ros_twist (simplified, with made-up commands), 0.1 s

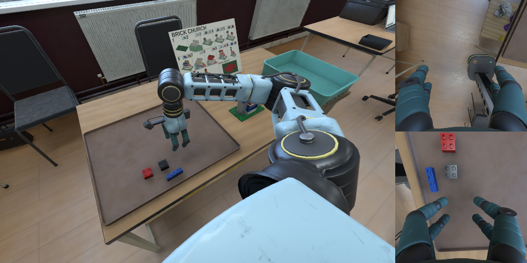R 411 -238 98, 2 5 -100, 97 -26 0, 44, tips 19 -30 131, 19 30 131, -19 29 131, -19 -30 131. L 397 339 314, 0 0 -100, 0 -100 0, 112, tips 19 66 131, 19 -66 131, -19 -66 131, -19 66 131. Head -44 50. Camera 108 -53 558, 46 -45 -77, -70 -72 0

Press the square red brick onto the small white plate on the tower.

right_twist: {linear: {x: 0.017, y: 0.229, z: -0.052}, angular: {x: 0.04, y: 0.00, z: -0.02}}
right_gripper: {position: 0.044}
right_thumb: {thumb_x: 0.000, thumb_y: 0.000, thumb_z: 0.000}
right_index: {index_x: 0.000, index_y: 0.000, index_z: 0.000}
right_middle: {middle_x: 0.000, middle_y: 0.000, middle_z: 0.000}
right_ring: {ring_x: 0.000, ring_y: 0.000, ring_z: 0.000}
left_twist: {linear: {x: 0.000, y: 0.000, z: 0.000}, angular: {x: 0.00, y: 0.00, z: 0.00}}
left_gripper: {position: 0.112}
left_thumb: {thumb_x: 0.000, thumb_y: 0.000, thumb_z: 0.000}
left_index: {index_x: 0.000, index_y: 0.000, index_z: 0.000}
left_middle: {middle_x: 0.000, middle_y: 0.000, middle_z: 0.000}
left_ring: {ring_x: 0.000, ring_y: 0.000, ring_z: 0.000}
head: {pan: 0.00, tilt: 0.00}
